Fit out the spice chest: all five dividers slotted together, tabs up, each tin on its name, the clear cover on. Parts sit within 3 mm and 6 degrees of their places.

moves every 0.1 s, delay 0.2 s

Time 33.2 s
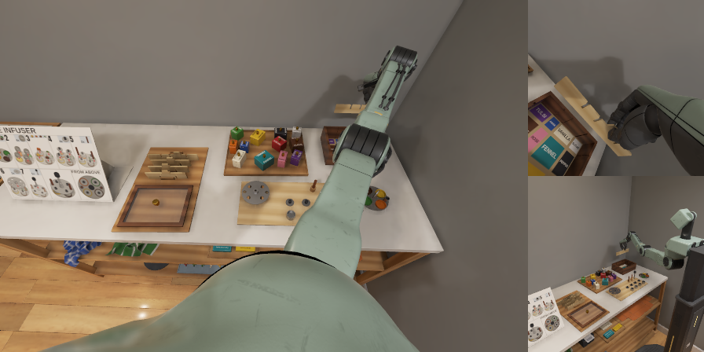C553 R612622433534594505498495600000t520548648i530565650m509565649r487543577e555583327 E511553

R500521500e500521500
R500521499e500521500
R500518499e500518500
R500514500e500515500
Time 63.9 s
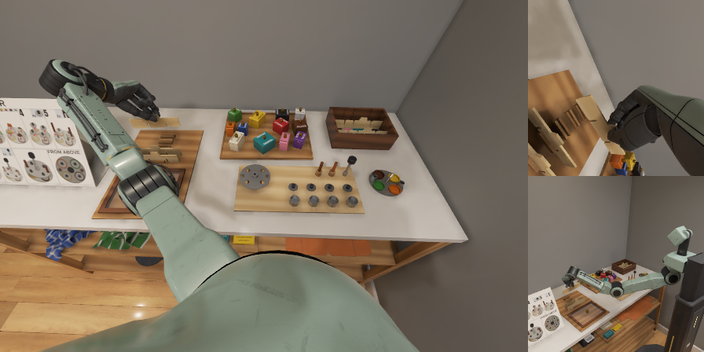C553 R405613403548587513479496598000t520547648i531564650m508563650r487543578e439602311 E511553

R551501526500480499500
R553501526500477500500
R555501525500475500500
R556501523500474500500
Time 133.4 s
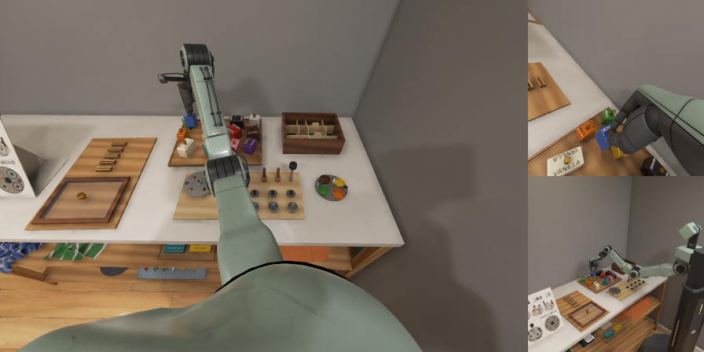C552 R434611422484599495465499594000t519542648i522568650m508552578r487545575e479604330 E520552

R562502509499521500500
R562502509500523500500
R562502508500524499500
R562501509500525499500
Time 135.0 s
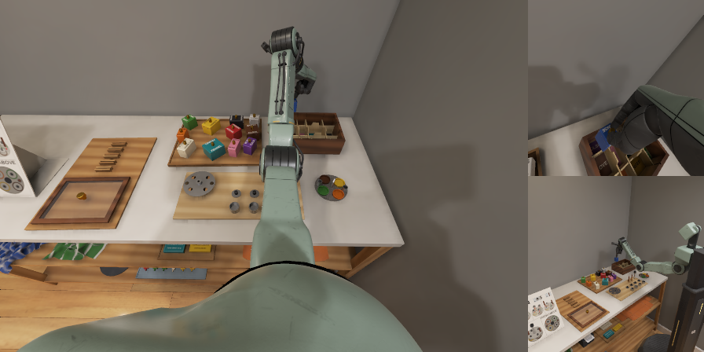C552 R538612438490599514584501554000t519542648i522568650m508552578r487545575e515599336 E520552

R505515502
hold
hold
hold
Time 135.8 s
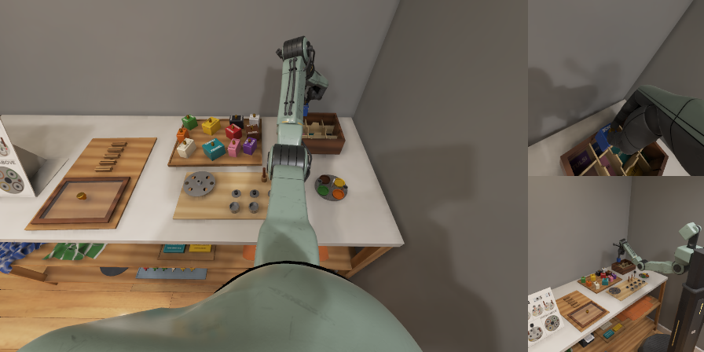C552 R546618438491598515587500549000t519542648i522568650m508552578r487545575e517602334 E520552

R500508500
R500510500
R500512501
R500513502
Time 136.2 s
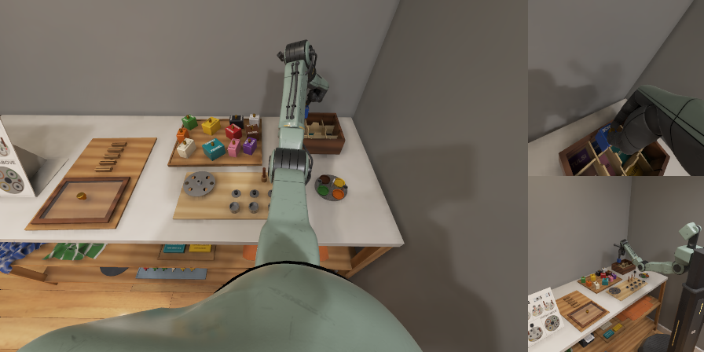C552 R546621438491598515586501550000t519542648i522568650m508552578r487545575e518604333 E520552

R500514502
R500515502
R500518500
R500519499
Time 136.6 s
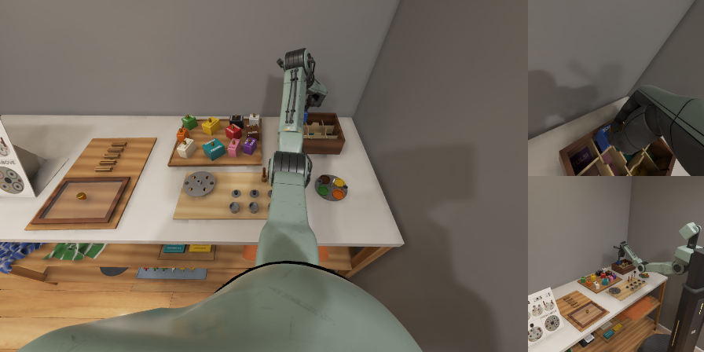C552 R546627439491598515586501550000t519542648i522568650m508552578r487545575e517606333 E520552

R500519499
R500517499
R500513499
R500508500
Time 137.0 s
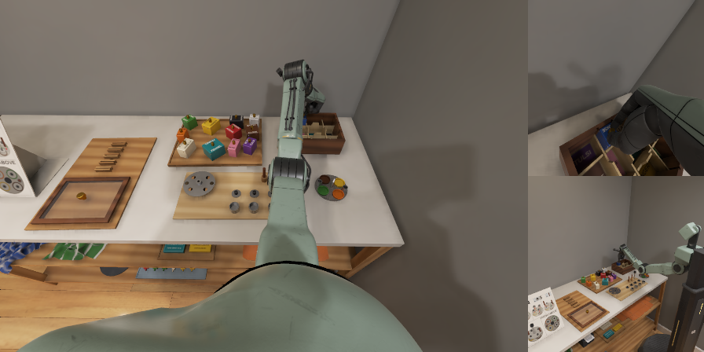C552 R546636438491598515586501550000t519542648i522568650m508552578r487545575e517610331 E520552

hold
hold
hold
hold
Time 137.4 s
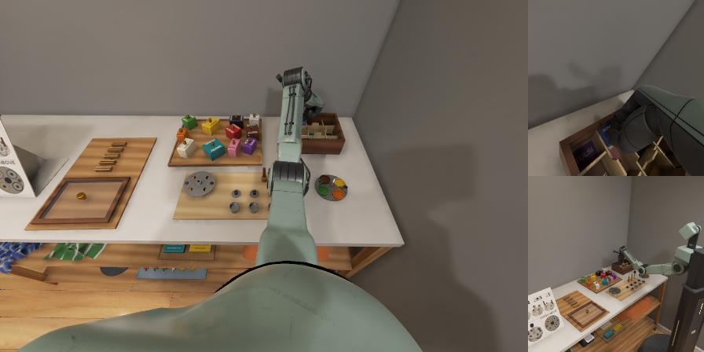C552 R546638438491598515586500550000t519542648i522568650m508552578r487545575e517611330 E520552

R500500500t502513496i502487496r500499501
Rt501504499i501496499
R500499500t500499500i500500499r500501500
R500497499i500500499r500501499
R501494499t500499500i500501500
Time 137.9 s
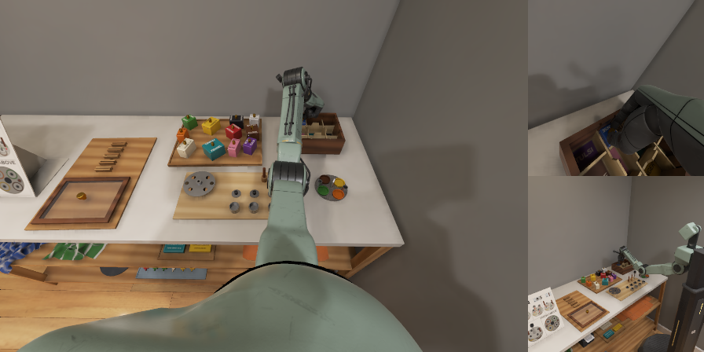C552 R546638438491598515586501550001t519541648i522569651m508552578r487544576e517611330 E520552

R501491500
R500481500t500497500i499503500
R496472500t501494500i499508500m500500503r500501502
R481469502500499500500t501493500i499509500m500500506r500502503
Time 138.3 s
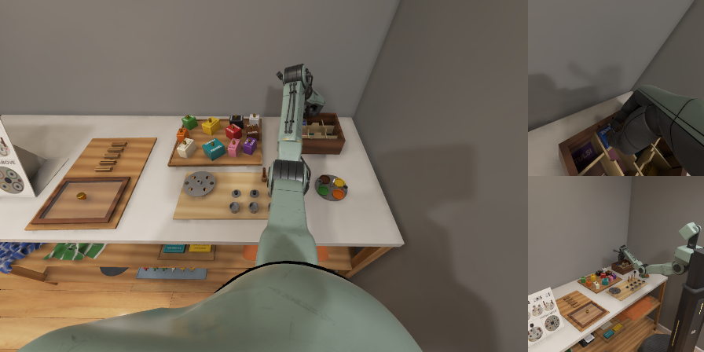C552 R546633438491598515586500550003t519539648i522570650m508552578r487545575e517609331 E520552

R464472503500497500500t500496500m500500504r500503504
R448484504499496500500m500500503
R440497505499496500500m500500503
R437503506500496500500
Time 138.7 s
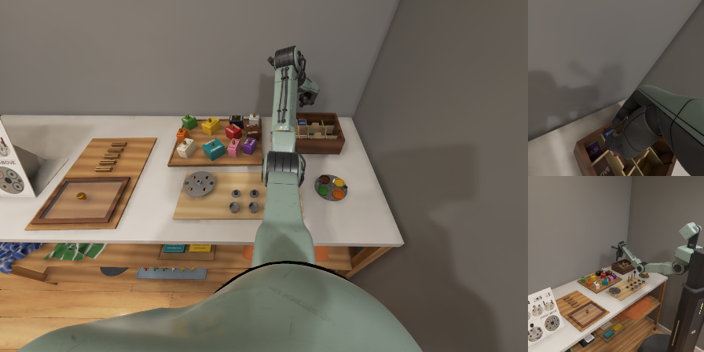C552 R532622439490598515585501553013t519533648i521579650m508552583r487548579e510604334 E520552

R438504505500496500500m500500503
R441507504500496500500m500500503
R448512504500497500500
R467520503500498500500m500501502
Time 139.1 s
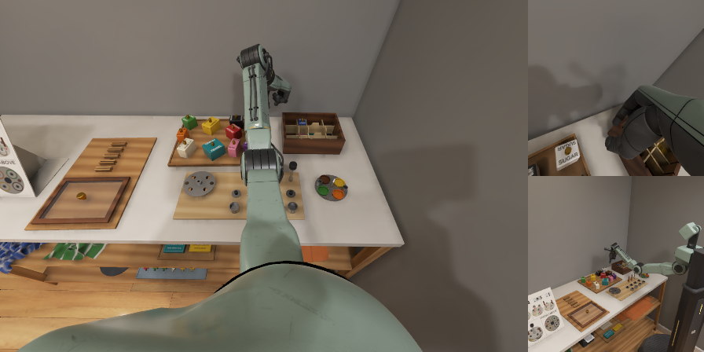C552 R504624442490598514581500558013t519533648i521579650m508552587r487548579e496603334 E520552

R486524501
R497517500
hold
hold
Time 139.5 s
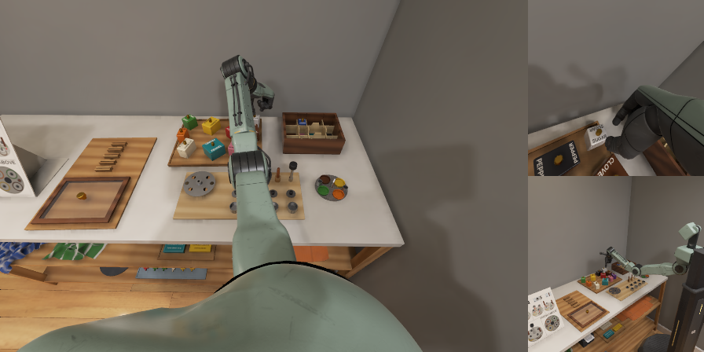C552 R495633442490599514580500560014t519533648i521579650m508552589r487548579e491605332 E520552

hold
hold
R496506506500499500500t500503501i500495500
R490512511500498500500t500504500i500494500
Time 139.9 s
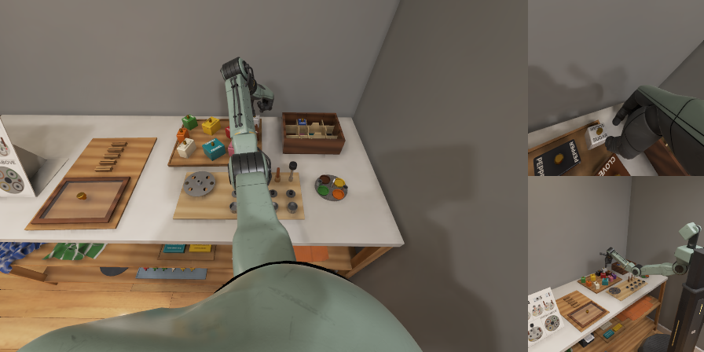C552 R495633443489598514580500560013t519533648i521579650m508552589r487548579e491605333 E520552

R490512510t500505500i500494500
R494510506t500506500i501493500
R498506503501500500500i501494500
R500504501t500504500i501493500
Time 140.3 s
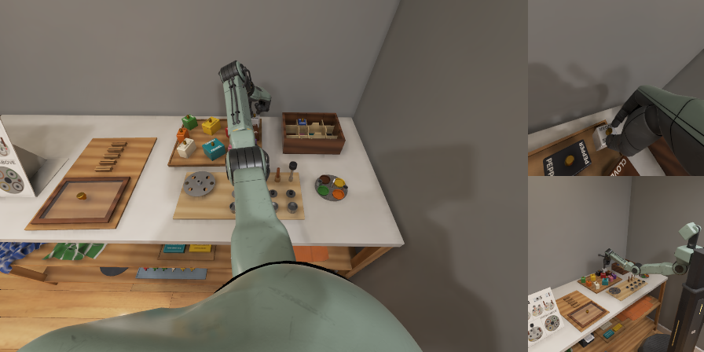C552 R492638446489599513579500561005t519538649i521572651m508553589r487548579e490601334 E520552

Rt500505500i500498500
Rt501506498i501492497
Rt502513496i503486495m500500496r500500497
Rt502518493i503480492r500500496
Rm500500496
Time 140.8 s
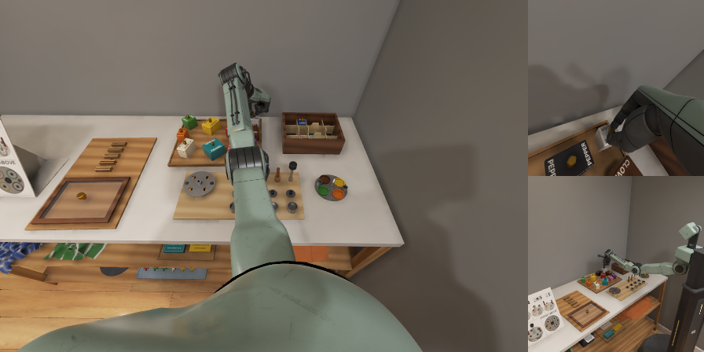C552 R491639447489598514579500561000t519541649i521569651m508553589r487548579e490602334 E520552

Ri503481493m500500496r500500496
Rm500500496
Rm500500496r500500497
Rm500500496r500501497
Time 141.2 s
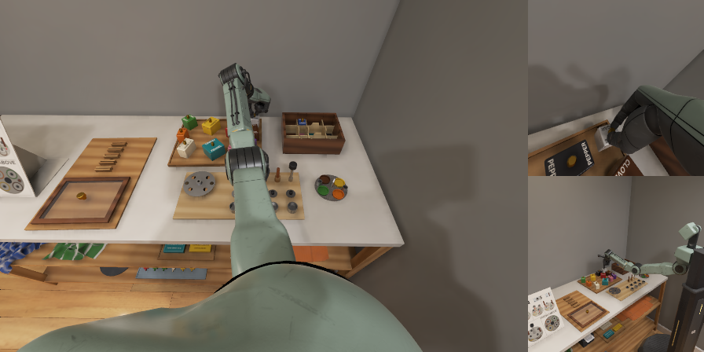C552 R491639447489598514579500561000t519542648i522568650m508553583r487548574e490602334 E520552

hold
Rm500500497r500498502
Rr500499502
Rr500499502
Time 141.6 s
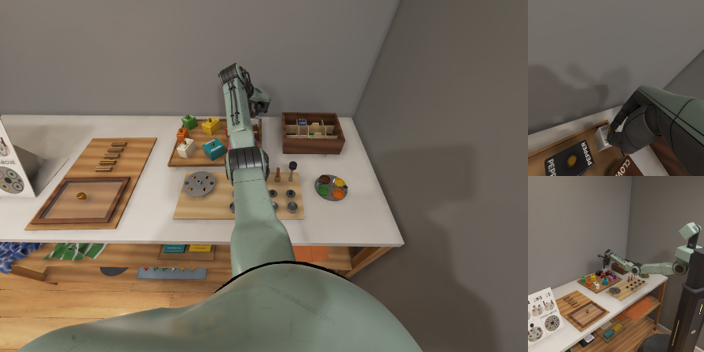C552 R491639447489598514579500561000t519542648i522568650m508553579r487548571e490602334 E520552

Rr500498502
Rr500498501
Rr500498501
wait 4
R500487500
R500472500
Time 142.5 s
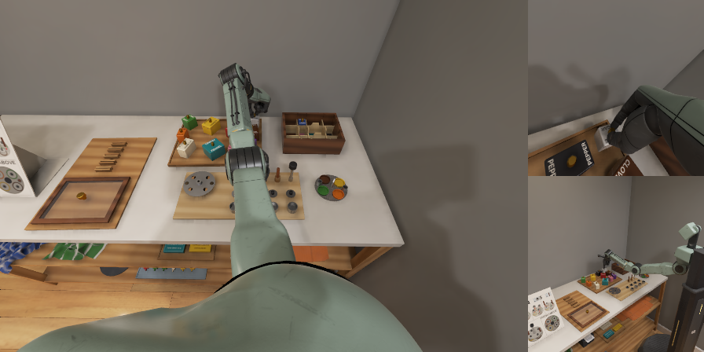C552 R491639447489598514579500561000t519542648i522568650m508553577r487545575e490602334 E520552

R500456500
R502449499
R511448498
R524456497
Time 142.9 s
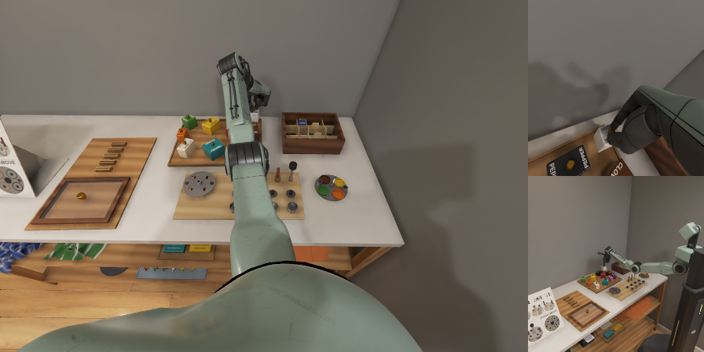C552 R491625447489598514579500561000t519542648i522568650m508553577r487545575e490594336 E520552

R541474496
R554493495
R560501494500499500500
R559502494
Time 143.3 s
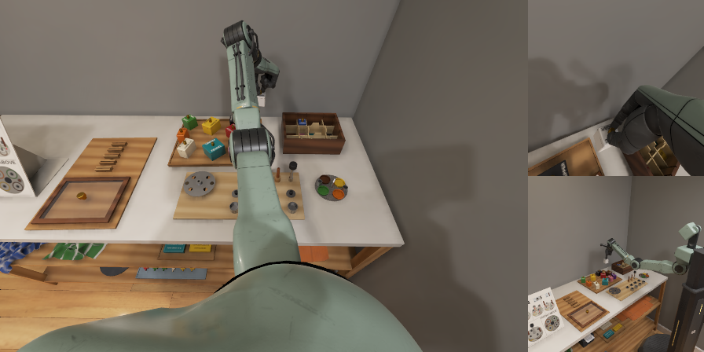C552 R505609445489598514579500561000t519542648i522568650m508553577r487545575e499592338 E520552

R558501494
R558501493
R559501493
R560501494500499500500
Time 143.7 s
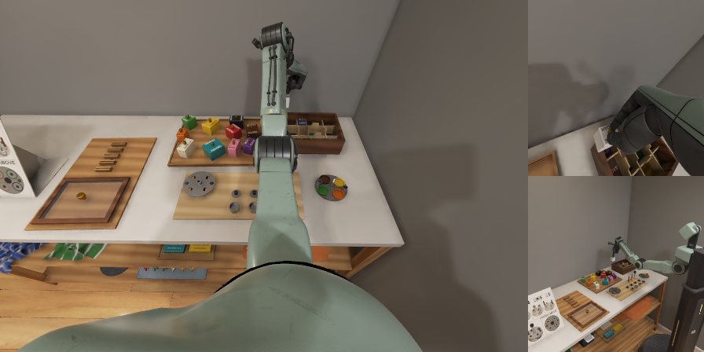C552 R531610442489598514579500562000t519542648i522568650m508553577r487545575e513596337 E520552

R559501494
R558501494
R554503494
R549507494
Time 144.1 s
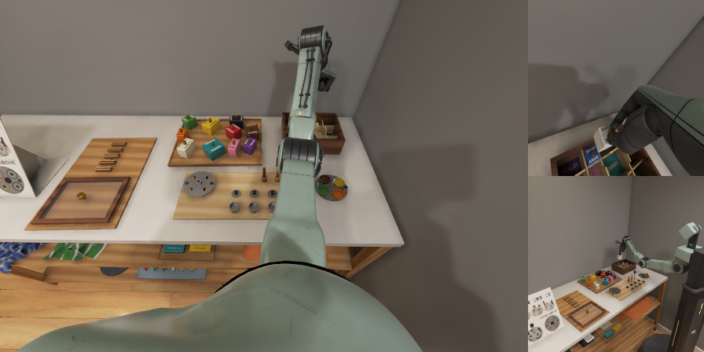C552 R557611440489598513578500563000t519542648i522568650m508553577r487545575e528595335 E520552

R533514496
R516518499
R504513500
hold
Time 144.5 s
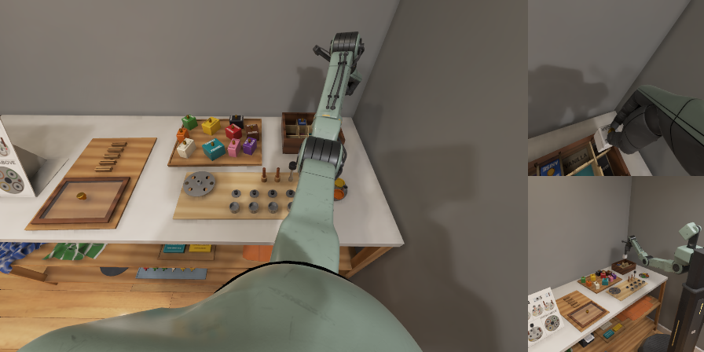C552 R575616438488598513578501563000t519542648i522568650m508553577r487545575e536595333 E520552

hold
R500499500
R500500500500499500500
R500500500500496500500
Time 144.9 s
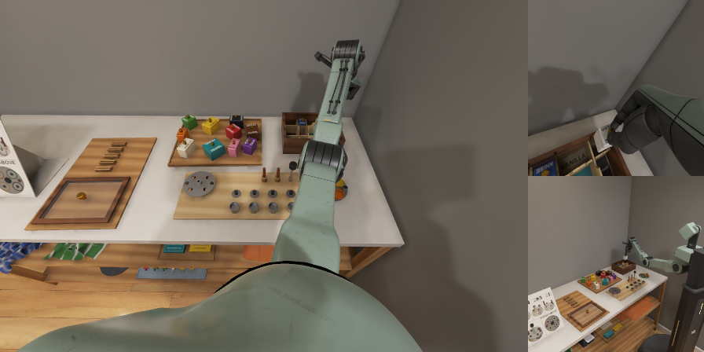C552 R576618438489598514578500563000t519542648i522568650m508553577r487545575e536596332 E520552

R500501499500493500500
R500503499500495500500
R500505500
R499507500
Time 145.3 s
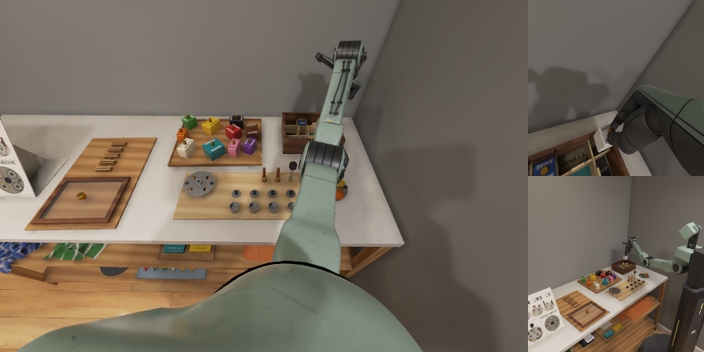C552 R576618437488598513574500568000t519542648i522568650m508553577r487545575e538597331 E520552

R499510500
R501512501
R502513502
R503514502
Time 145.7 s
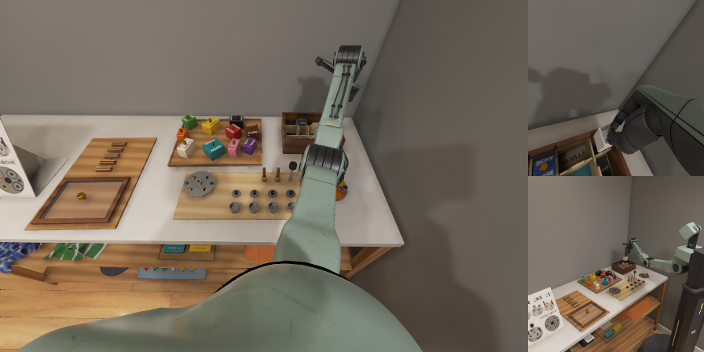C552 R576623438488598513573500568000t519542648i522568650m508553577r487545575e537599331 E520552

R502516502
R501517501
R499517499
R499518499
